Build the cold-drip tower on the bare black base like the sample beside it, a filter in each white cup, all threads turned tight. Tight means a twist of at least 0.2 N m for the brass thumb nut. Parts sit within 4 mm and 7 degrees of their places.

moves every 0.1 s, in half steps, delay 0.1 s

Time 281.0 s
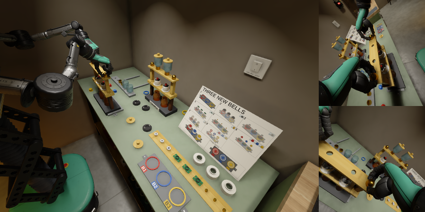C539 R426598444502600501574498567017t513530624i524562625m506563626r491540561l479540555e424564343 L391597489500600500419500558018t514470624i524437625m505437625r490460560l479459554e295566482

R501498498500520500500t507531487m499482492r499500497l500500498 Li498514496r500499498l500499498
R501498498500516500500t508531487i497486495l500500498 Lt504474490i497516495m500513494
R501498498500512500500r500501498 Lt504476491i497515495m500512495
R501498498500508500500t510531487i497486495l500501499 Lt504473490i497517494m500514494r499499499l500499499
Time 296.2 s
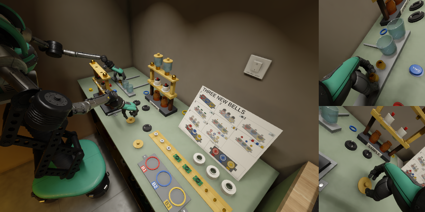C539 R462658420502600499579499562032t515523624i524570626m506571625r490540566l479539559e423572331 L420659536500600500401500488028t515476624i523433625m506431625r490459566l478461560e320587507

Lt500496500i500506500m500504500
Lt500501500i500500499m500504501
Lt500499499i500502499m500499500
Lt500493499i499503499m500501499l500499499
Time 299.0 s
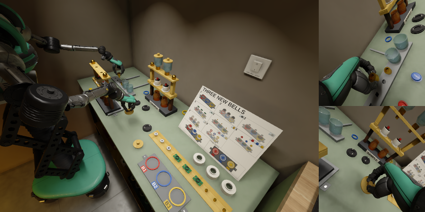C539 R460643422501600500573500568007t514533624i524553625m506557625r490540558l479540553e425565328 L419638535500600500401500485021t515473624i524438625m506435625r490458556l478459551e314582513

R455424539499480502500t502512497l500501499 L502396462500492500500
R451432544500482500500t502510497m500496498r499501499l500501499 L498404448500492500500
R454438542500486500500t501508498i498495498 L495412434500490500500
R465452531500492500500r499502499 L492418426499490502500
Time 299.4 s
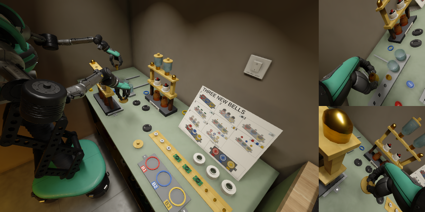C539 R451627430501600500564500577007t515533624i524554626m506557625r490541557l478541551e426561328 L419617526500600500402500479021t515473624i524438625m506435625r490458556l478459551e311577516

R475466520 L489420421499490502500
R489482511i499495498 L486424418499490502500
L483428414498490499500
R500500500 L482432412498492499500e520490503
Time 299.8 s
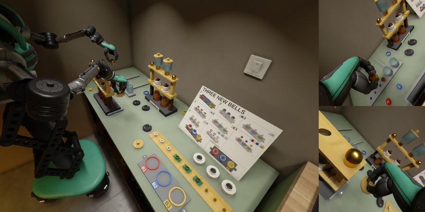C539 R447621434501600499562500579007t515533624i524554626m506557625r490543556l478541551e428561330 L416601509500600501404500471021t515473624i524438625m506435625r490458556l478459551e311576517

L478436410499492502500
L470444410499492502500
L464456409499494502500
L458478413499496502500
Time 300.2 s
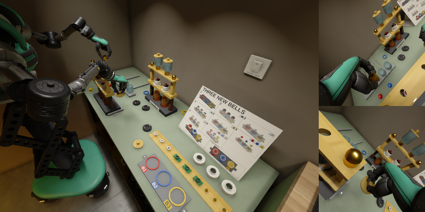C539 R447621434501600500562500579007t515533624i524554625m506557625r490543556l478541551e428561330 L410589491500600501406501465021t515473624i524438625m506435625r490458556l478459551e316574517

L456496425499496502500
L463512445
L477520465
L489514483
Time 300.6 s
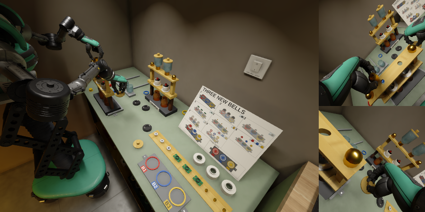C539 R447621434501600500562500579007t515533624i524554625m506557625r490543556l478541551e428561330 L402589477500600501407500462021t515473624i524438625m506435625r490458556l478459551e318577515

hold
L500500500t502488497r500499499l500499500
hold
hold
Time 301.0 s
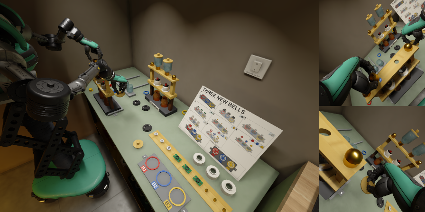C539 R447621434501600500562500579007t515533624i524554625m506557625r490543556l478541551e428561330 L401590476499600501407500463021t515473624i524438625m506435625r490458556l478459551e317578515

L499502497499500497500
L498504495
L497502497501500498500
L498500499
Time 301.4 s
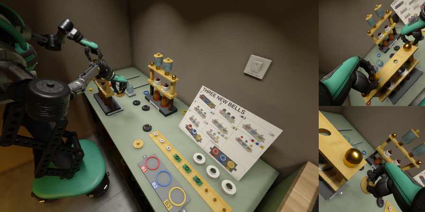C539 R447621434501600500562500579007t515533624i524554625m506557625r490543556l478541551e428561330 L401590475501600500407501463021t516473624i524438625m506436625r490457556l478458551e317578515

L500504500
L500508500
L500510500
L500510500
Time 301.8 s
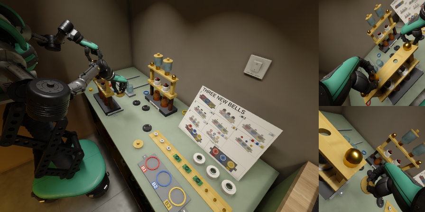C539 R447621434501600500562500579007t515533624i524554625m506557625r490543556l478541551e428561330 L401592475501600501407501463021t516473624i524438625m506436625r490457556l478458551e316579515

L500510500
L498510499
L498508499
L500508500
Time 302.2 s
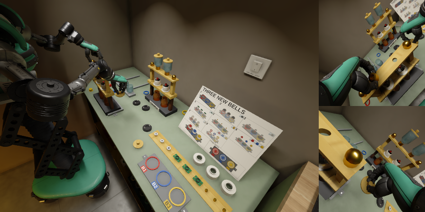C539 R447621434501600500562500579007t515533624i524554625m506557625r490543556l478541551e428561330 L401594475501600501407501463021t516473624i524438625m506436625r490457556l478458551e315579514

L500510500
L500510500
L500510500
L500508500
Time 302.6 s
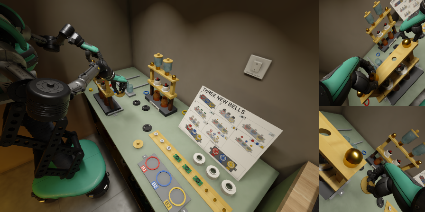C539 R447621434501600500562500579007t515533624i524554625m506557625r490543556l478541551e428561330 L401596475501600501407501463021t516473624i524438625m506436625r490457556l478458551e314580514

L498506499
hold
hold
hold
Rt502509497m500497498 Lt500494499i499503499m500502499
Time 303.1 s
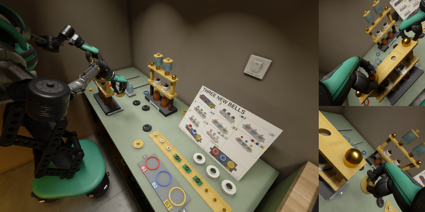C539 R447621434501600500562500579007t515533624i524554625m506557625r490543556l478541551e428561330 L401597475501600501407501463021t516473624i524438625m506436625r490457556l478458551e313580514

L500500500500502500500t499500500i500501500m500501500
Lt500501500i500499500m500499500
L500498500500500500500t500501500i500498500m500498500
L500484500t500502500i500497500m500497500
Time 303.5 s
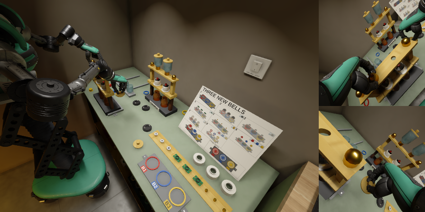C539 R447621434501600500562500579007t515533624i524554626m507557625r490543556l478541551e428561330 L401597475501600501407501463024t516475624i524437626m506435625r490457556l478458551e313580514

L501468503t500503500i500497500m500497500
L505458508t500508500i500489500m500492500r500501504l501502502
L514458518t500502500i500496500m500498500l501502503
L527472540500502500500t500506500i500492500m500494500r500502507l501502505e508478512
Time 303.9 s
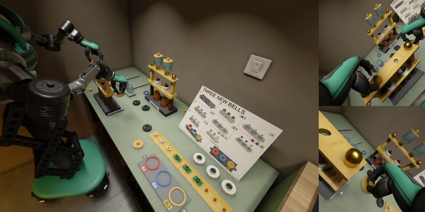C539 R447621434501600500562500579007t515533624i524554626m507557625r490543556l478541551e428561330 L401591476501600501407501463035t515480624i524429626m506429625r490458558l478459552e315579515

L539488562500504500500i500495500m500495500
L545504579500504500500r500500504
L548514589501506498500m500497500r500500502l500500502
L546520592501508498500r500500502
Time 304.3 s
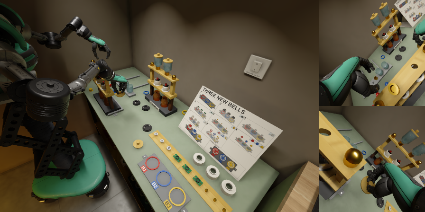C539 R447621434501600500562500579007t515533624i524554626m507557625r490543556l478541551e428561330 L410589490500600500406501466045t515483624i524423626m506424625r490459563l479461556e316575517

L543524595500508500500l500500502
L542534593500510500500r500500502
L538546587501510498500l500500502
L532558579501510498500
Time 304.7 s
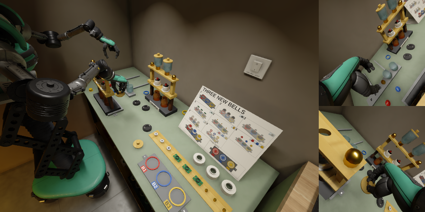C539 R447621434501600500562500579007t515533624i524554626m507557625r490543556l478541551e428561330 L419595509500600500404500473046t515484624i524423626m506423625r490459566l478461558e316573518

L527570570501510498500
L521584553500510500500l501500500
L516596538500510500500
L510604523500510500500
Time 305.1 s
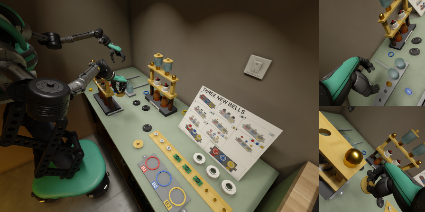C539 R447621434501600500562500579007t515533624i524554626m507557625r490543556l478541551e428561330 L425611523500600499402500480046t515484624i524423626m506423625r490459566l479461560e317575516

L506606517503508499500
L503608510503508499500
L502608505500508500500
L502602501500506500500e514520480
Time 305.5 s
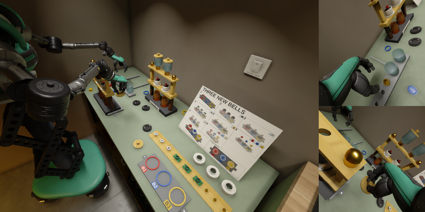C539 R447621434501600500562500579007t515533624i524554626m507557625r490543556l478541551e428561330 L427633526500600499401500486046t515484624i524423626m506423625r490459566l479461559e319581512

L501592503
L499570502
L499548497
L500524500
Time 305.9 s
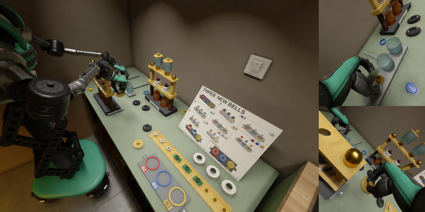C539 R447621434501600500562500579007t515533624i524554626m507557625r490543556l478541551e428561330 L427650527500600499401500488046t515484624i524423626m506423625r490459566l479461559e322585508

hold
L500500500
hold
L498502499500502500500t500497500i500504500m500502500
L499512497t500495500i500506500m500505500
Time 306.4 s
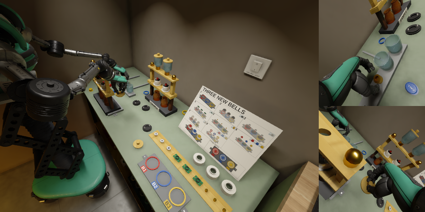C539 R447621434501600500562500579007t515533624i524554626m507557625r490543556l478541551e428561330 L427652527500600499401500488046t515484624i524423626m506423625r490459566l479461559e323586507

L499524497i500506500
L498528495t500495500i500506500m500505500
L497526497t500496500i500506500m500505500
L499516497t500496500i500506500m500505500
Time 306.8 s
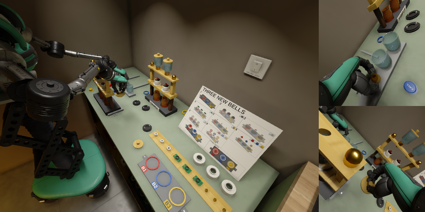C539 R447621434501600500562500579007t515533624i524554626m507557625r490543556l478541551e428561330 L427657526500600499401500489035t515479624i524430626m506428625r490459566l479461559e324587505

Lt499496500i500506500m500505500
Lt499496500i500506500m500505500
Lt500495500i500506500m500505500
Lt500499500i499507500m500505500
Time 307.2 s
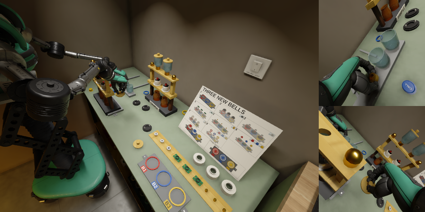C539 R447621434501600500562500579007t515533624i524554626m507557625r490543556l478541551e428561330 L427659526500600499401500489024t515475625i524437626m506434625r490459566l479461559e324587505

Lt501496499i499503499m500501499
Lt501491498i499504498m500502499r500500498l500500498
Lt501486497i499505498m500504498r500500497
Li499506498l501500497
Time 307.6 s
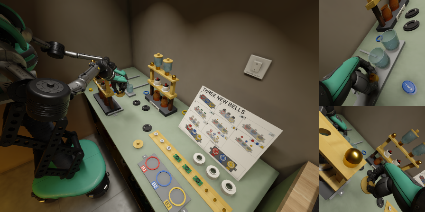C539 R447621434501600500562500579007t515533624i524554626m507557625r490543556l478541551e428561330 L427659526500600499401500489022t515474625i524439626m506435625r490459566l479461559e324587505

Lt501487497i499508498m500506498r500500497
L500496500r500500497l501499498
L500482500l500500498
L502464501m499506498r500500497l500500498
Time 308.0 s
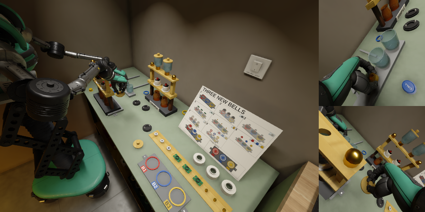C539 R447621434501600500562500579007t515533624i524554626m507557625r490543556l478541551e428561330 L427659526500600499401500489021t515473625i525439626m507435625r490459562l479461556e324587505

L502438501
L501416498r500499497l500499498
L500400496
L502394490
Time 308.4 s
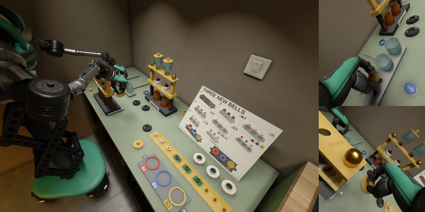C539 R447621434501600500562500579007t515533624i524554626m507557625r490543556l478541551e428561330 L427647526500600500401500489020t515473625i525439626m506435625r490459559l479460554e321585508

L505392482r500499498l500499498e492470527
L505394474e498468523
L507402460
L511408444r499499499
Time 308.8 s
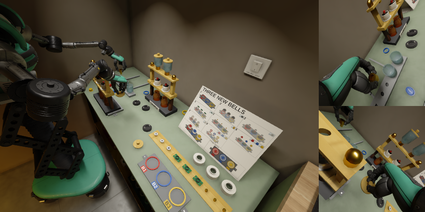C539 R447621434501600500562500579007t515533624i524554626m507557625r490543556l478541551e428561330 L427625522500600500401500488020t515473625i525440626m506436625r490458557l478459551e319579513

L508420428
L505428419
L501434413
L498436409
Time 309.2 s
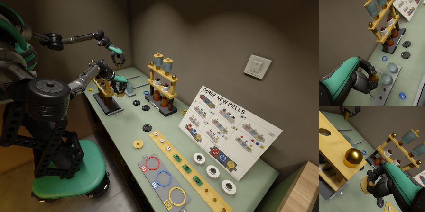C539 R447621434501600500562500579007t515533624i524554626m507557625r490543556l478541551e428561330 L429607508500600500401500489020t515473625i525440626m506436625r490457556l478459551e322576514

L492438409
L486442407
L481448405
L477454402
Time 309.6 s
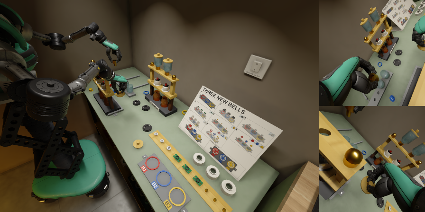C539 R447621434501600500562500579007t515533624i524554626m507557625r490543556l478541551e428561330 L427594489500600500401500488020t515473625i525440626m506436625r490457556l478459551e327575513

L471464401e530496490
L464472403
L463486411
Rt502508498i498494498m500497500 L465500423
